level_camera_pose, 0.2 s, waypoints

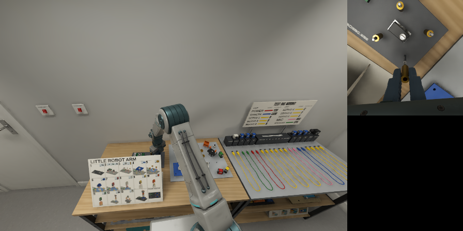R -112 742 544, 0 100 0, 68 0 73, 11. Base. Camera 858, 0 57 82, 100 0 0
R472686386500600500568500573011 B500500500

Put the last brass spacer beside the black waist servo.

R472687386499600500568500573000
